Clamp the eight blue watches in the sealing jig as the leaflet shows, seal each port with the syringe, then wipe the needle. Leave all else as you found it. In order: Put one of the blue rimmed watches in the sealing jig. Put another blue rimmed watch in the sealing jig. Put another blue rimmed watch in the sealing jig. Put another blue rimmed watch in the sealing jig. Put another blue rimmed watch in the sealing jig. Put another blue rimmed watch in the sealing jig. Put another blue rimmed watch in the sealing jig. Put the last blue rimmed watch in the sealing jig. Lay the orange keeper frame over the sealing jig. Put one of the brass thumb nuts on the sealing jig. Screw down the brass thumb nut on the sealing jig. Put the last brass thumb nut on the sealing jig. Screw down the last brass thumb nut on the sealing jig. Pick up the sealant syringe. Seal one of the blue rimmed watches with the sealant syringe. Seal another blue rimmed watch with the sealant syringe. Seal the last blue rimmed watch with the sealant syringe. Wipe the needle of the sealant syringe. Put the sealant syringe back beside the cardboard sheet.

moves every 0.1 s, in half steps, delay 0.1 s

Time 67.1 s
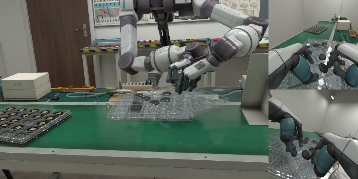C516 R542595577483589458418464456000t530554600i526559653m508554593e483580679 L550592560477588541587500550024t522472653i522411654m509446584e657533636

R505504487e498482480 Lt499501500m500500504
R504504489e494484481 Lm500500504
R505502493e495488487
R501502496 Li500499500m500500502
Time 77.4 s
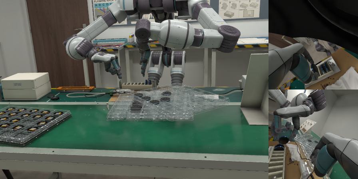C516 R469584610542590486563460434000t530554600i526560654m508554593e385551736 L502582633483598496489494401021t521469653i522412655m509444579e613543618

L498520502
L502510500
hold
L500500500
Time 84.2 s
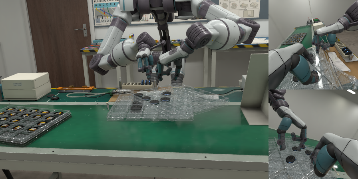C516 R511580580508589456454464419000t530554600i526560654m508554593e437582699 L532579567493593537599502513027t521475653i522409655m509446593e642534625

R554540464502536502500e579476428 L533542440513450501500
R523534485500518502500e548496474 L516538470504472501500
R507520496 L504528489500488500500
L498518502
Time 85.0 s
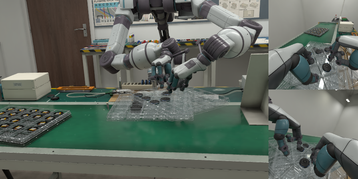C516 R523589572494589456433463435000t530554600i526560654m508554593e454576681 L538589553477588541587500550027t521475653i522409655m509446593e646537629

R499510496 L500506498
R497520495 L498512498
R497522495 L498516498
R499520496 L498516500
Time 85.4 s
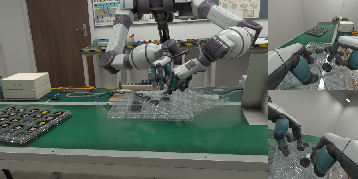C516 R523591571494590456433464435000t530554600i526560654m508554593e454577682 L538590553477588541587500550027t521475653i522409655m509446593e645537629

R502512498 L500512500
R504506499 L502512502
R508502498 L502512502
R509502496
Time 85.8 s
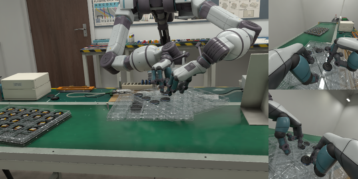C516 R523593571494589456434463435000t530554600i526560654m508554593e454577682 L538591553476588541587501550027t521475653i522410655m509446593e645538629

R507502496
L500512502
R498500498
R494502499 Li499499500
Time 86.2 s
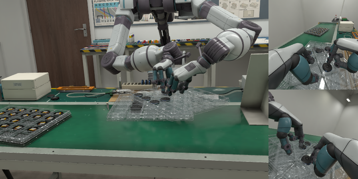C516 R524594570494589456434463435000t530554600i526560654m508554593e456578682 L538592553476588540587501550027t521475653i522410655m509446593e645538630

R494504499
R496506499e496498499
R498506500e495496497 L502512502
hold
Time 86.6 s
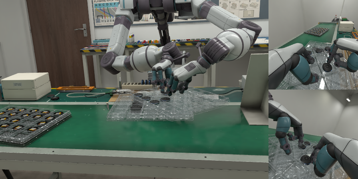C516 R523594570494589456434463435000t530554600i526560654m508554593e455578682 L538592553476588540587501550027t521475653i522410654m509446593e645538630

R498502502 Li499498501
R499502504
R500500502
R500494500
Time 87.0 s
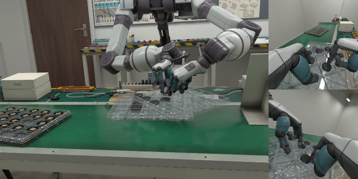C516 R523594571494589455433463435000t530554600i526560654m508554593e454577683 L538592553476588540587501550027t521475653i522410655m509446593e645538630

R500488498 Li499498500
R500486498
R500490498
hold
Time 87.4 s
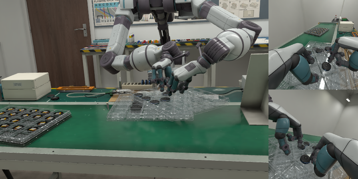C516 R523592571494589456434463435000t530554600i526560654m508554593e454577682 L538592553476588540587501550027t521475653i522410655m509446593e645538630

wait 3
Li498497500
R499502496
hold
hold
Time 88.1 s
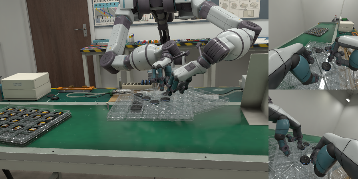C516 R523592571494589456434463435000t530554600i526560654m508554593e454577682 L538592553476588540587501550027t521475653i522410655m509446593e645538630

hold
R500506498
R498510498
R496512499 L500510500
R498512498
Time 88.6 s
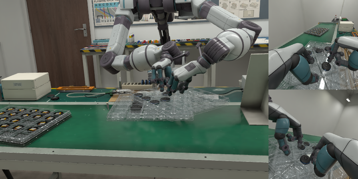C516 R523593571494589456434463435000t530554600i526560654m508554593e454577682 L538592553476588540587501550027t521475653i522410655m509446593e645538630

R498512498
R498510500
R498508500
R498506500
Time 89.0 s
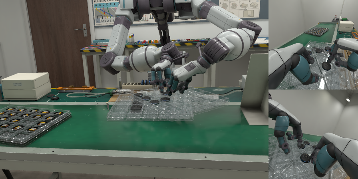C516 R522594571494589455434463435000t530554600i526560654m508554593e454578683 L538592553476588540587501550027t521475653i522410654m509446593e645538629

R498506500
hold
hold
Li498496501
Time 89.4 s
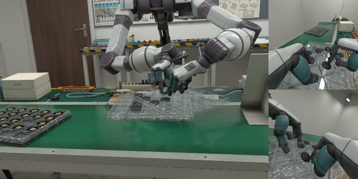C516 R522595572494589455434463435000t530554600i526560654m508554593e454578684 L538591553476588540587501550027t521475653i522410655m509446593e645538629

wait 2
R504504499502506500500
R508504500502512500500e524500489
R515504501500518500500e538500486
R518504500500522500500
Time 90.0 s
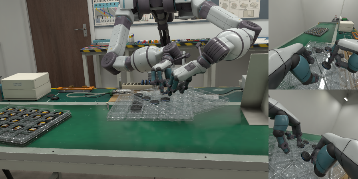C516 R523595572492590456430464439000t530554600i526560654m508554593e456578683 L538591553476588540587501550027t521475653i522410655m509446593e645538629

R520504500502522500500
R520504496502522500500
R516504490500520502500e544490477 Li498496500
R514506487500516502500e531482471
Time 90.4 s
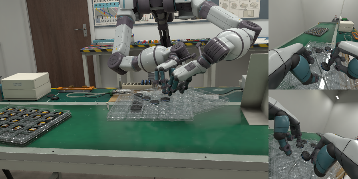C516 R526595572486590458421464450000t530554600i526560654m508554593e466579680 L538591553476588540587501550027t521475653i522410655m509446593e645538629

R513504483500510502500e521478471
R511504483502506500500e513478475
R511506483e507478476
R507504484e502480479
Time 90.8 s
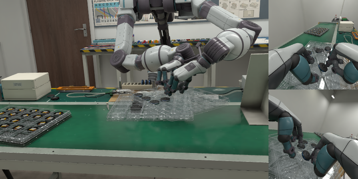C516 R529595569483590459418464456000t530554600i526560654m508554593e471575675 L538591553476588540587501550027t521475653i522410655m509446593e645538629

R505504487500500500500e498482480 Li498496500
R506506489i500499499e497484484 Li499496499
Re498490490
hold
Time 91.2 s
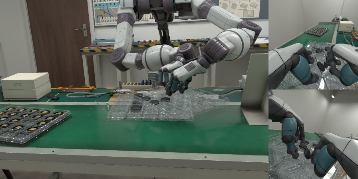C516 R530595567482589459418463456000t530554600i526559653m508554593e471571671 L538592553476588540587501550027t521475653i522409654m509446593e645538629

Ri500501500
Li498496501
hold
Ri500502500 L502506502
L500500502t500499500i499497501
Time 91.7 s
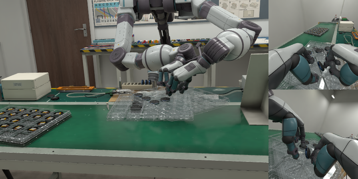C516 R530595567483589459418464456000t530554600i526559653m508554593e471570670 L538592553476588540587501550027t521475653i522409654m509446593e645538629

L498494502500500498500t501500500i499499501
Ri499502500 L496488503t500502500i499499500
Ri499503501 L491482508495500495500i500501500
R500500500 L487480515492500493500e512480498
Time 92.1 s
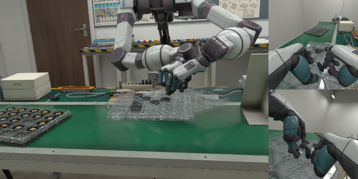C516 R530595567483590459418464456000t530554600i526559653m508554593e471570670 L538590554477589540587500550029t521476653i521406655m509446593e645538629

Ri500501500 L484486520492500493500t500502500i500500499
Ri500499500 L485494517495500495500t500501500
L489508517
L491514514t500499500i500501501
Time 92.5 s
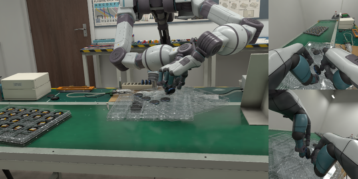C516 R530595567483589459418464456000t530554600i526560654m508554593e471570670 L534588557481592536587499550031t521477653i522407654m509446593e647535629

Ri500499500 L496518511t500496499i500502500m500500499
L497514505t500499500i500500501m499500500
L498508502i500501500
hold
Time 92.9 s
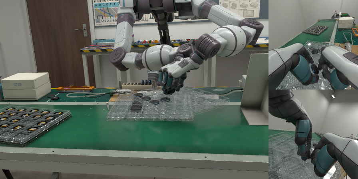C516 R530595567483590459418464456000t530554600i526560654m508554593e471570670 L533591559481591536587499550029t521476653i522407655m508446593e647536630

L500500500i500501500
Ri500499500
Lt500498500i500502500
Lt500495500i500506500
hold
R500500500i500499500 Lt500495500i500506500
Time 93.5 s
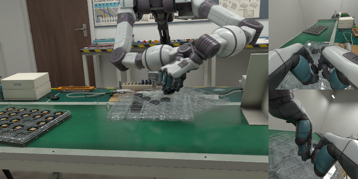C516 R530595567483590459418464456000t530554600i526560654m508554593e471570670 L533591559481591536587499550027t521475653i522409655m508446593e647536630

Lt500501500i501506500
Lt501498499i501504499
Lt501493498i501508498m501500497
Lt501487498i501510498m501501496
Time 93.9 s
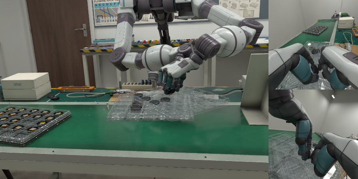C516 R530595567483590459418464456000t530554600i526559654m508554593e471570670 L533591559481591536587499550023t521474653i523414655m508446593e647536630

Lt501487498i501510498
Ri500500501 Li502511498m500500496
Lm500500496
Lm500500496
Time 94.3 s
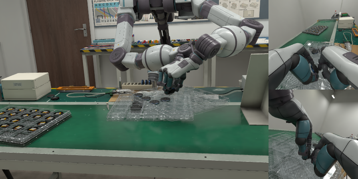C516 R530595567483590459418464456000t530554600i526559654m508554593e471570670 L534591559481591536587499550021t521472653i523414655m509447588e647536630

Ri499504502 Lm500500496
Ri499506502
R498498502i500499500e493494495 Lm500500496
R495494507i501496499e486488493
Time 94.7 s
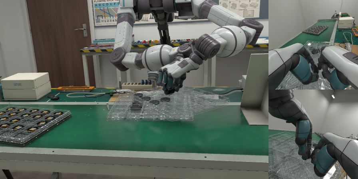C516 R530595567483590459418464456000t530555600i525563654m508554593e471570670 L533591559481591536587499550021t521472653i523414655m509446583e647536630

R491482514i501495499e480490494 L500498500i501512497m500499497
R488468519i500498500e477492497 L500496500
R483448526500496500500 L502490498
R474432530500488500500 L503478493m500499499
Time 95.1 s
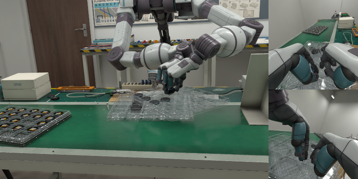C516 R528592569483589459418464456000t530555600i526560654m508554593e467569669 L533591559481591536587499550021t521472653i523415655m509446580e647536630

R452438536500470502500e396486520 L505464493
R431454541500450502500e351486547 L503450493500502500500
R415470544500436502500i500499500e334508594 L495448505498512500500
R410478547498428502500e344530634 L486452519494524499500
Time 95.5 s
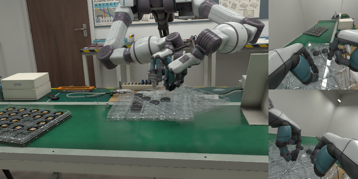C516 R520580576490589456429463440000t530555600i526559653m508554593e447566674 L535584557481591536587499549022t521472653i523415655m509445579e648534629

R408486550498422502500i500500501e354536663 L476466544488544500500
R404488551496420503500e362518672 L465478567484562501500
R404494551496422501500e373496663 L459488576484570501500
R410504549496428501500e387474644 L459494576484568501500
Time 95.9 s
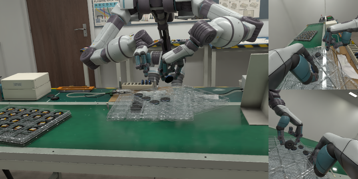C516 R502576586511590457470462413000t530554600i526560654m508554593e417571703 L530576566490594532597503523022t521472653i523415655m509445579e645532626

R416510546496434501500e398452619 L462496571486562501500
R430512539496444499500e406430587 L468496562488554502500
R441512533498454498500e411412555 L476498550490544502500
R449514529500460498500e419400533 L478498543492538500500
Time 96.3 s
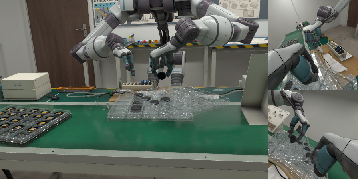C516 R486578596527589464513460410000t530554600i526560654m508554593e396562727 L523575580501597522598504478022t521472653i523415655m509445579e638534623

R451512529502460498500e427392521 L478498541492538500500
R450514527502462498500e437394513 L478498541492538502500
R450514525502466500500 L478500543492536502500
R453512522500470500500e471442508 L479500545494534501500
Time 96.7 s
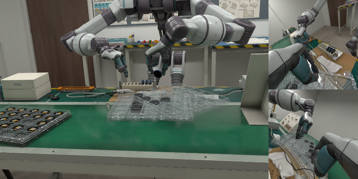C516 R477580603536589473538459417000t530554600i526560654m508554593e381542732 L519574588505599515588503452022t521472653i523415655m509445579e632534620

R457510519500470500500e488480513 L479500545495534503500
R459512521502470500500e501512516 L479500545495536505500
R465510519502472500500e509526514 L472504561493548508500
R471508516500476500500e510528510 L457510589493566514500
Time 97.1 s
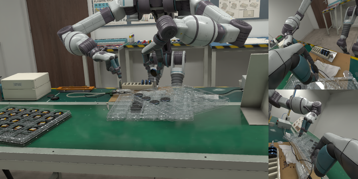C516 R468583608540590481555460427000t530554600i526560654m508554593e377536735 L515575597505600508573502432022t521472653i523415655m509445579e627536619

R480506510500484498500 L449516609493578518500
L446518613494584520500e429526490
R498500500502498500500 L447518609493582518500e424522489
R500500498 L452520602495576517500e425522493
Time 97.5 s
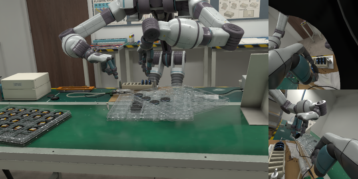C516 R464584611543589485563459434000t530554600i526560654m508554593e379540737 L505577617496600502528503404022t521472653i523415655m509445579e616541617

L462526581497560513500
L474530552498538509500
L487532527499520504500
L496526511
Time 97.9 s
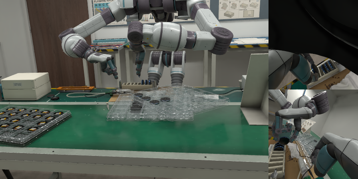C516 R464584610543589486563459434000t530554600i526560654m508554593e379539737 L496582634486599503485500401022t521472653i523415655m509445579e603545617

L500514502
hold
L500502500
hold
